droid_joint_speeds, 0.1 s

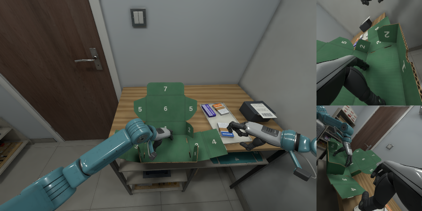R joints -29 67 25 122 107 -32 -45, 421 -317 132, 32 31 -90, 67 60 44, 29, tips 16 16 107, 16 78 108, 6 43 74. L joints 45 14 -57 98 32 -68 8, 471 -36 15, 2 -1 -100, -61 79 -2, 96, tips 16 10 122, 22 -106 124, 4 -107 125. Torso joints 269. Base. Head -2 42. Camera 165 -3 551, 74 -3 -67, -4 -100 0

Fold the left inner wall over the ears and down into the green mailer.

[0.38, 0.22, -0.35, -0.15, 0.44, 0.04, 0.37, 0.69, 0.000, 0.000, 0.000, 0.000, 0.000, 0.000, 0.000, 0.000, 0.000, 0.00, 0.00, 0.00, 0.00, 0.00, 0.00, 0.00, 0.00, 0.000, 0.000, 0.000, 0.000, 0.000, 0.000, 0.000, 0.000, 0.000, 0.000, 0.000, 0.000, 0.00, 0.00, 0.00]
